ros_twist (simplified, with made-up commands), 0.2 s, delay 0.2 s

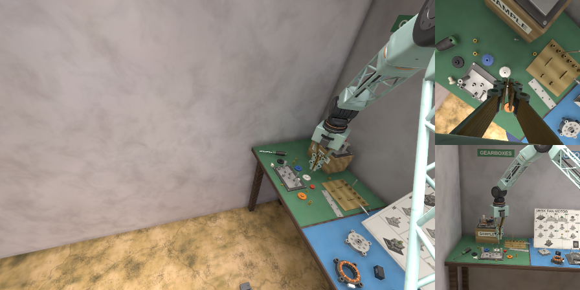R 859 148 942, 0 -1 -100, -24 -97 1, 4. Camera 53 255 1598, 66 41 -63, 53 -85 0

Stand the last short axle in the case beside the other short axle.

twist: {linear: {x: -0.038, y: 0.176, z: -0.065}, angular: {x: -0.01, y: 0.00, z: 0.02}}
gripper: {position: 0.000}
